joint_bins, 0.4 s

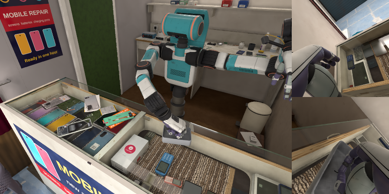R joints 90 -12 -82 34 114 -77 -69, 563 201 958, 0 0 -100, -36 93 0, 0, tips 17 43 103, 20 51 102, 7 33 71, -8 29 65, -18 31 58. L joints 124 84 -75 97 79 -102 26, 420 520 1241, 0 0 -100, -94 -34 0, 93, tips 15 10 122, 21 -103 119, 4 -105 123, -13 -106 119, -28 -102 98. Torso joints 374. Camera 1127 380 1550, -72 -44 -54, -52 85 0

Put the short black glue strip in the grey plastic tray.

127 129 128 130 127 129 129 1 128 128 128 128 128 128 128 128 128 128 128 127 128 128 128 128 128 128 128 128 128 128 255 128 128 128 128 128 128 128 128 128 128 128 128 128 128 128 128
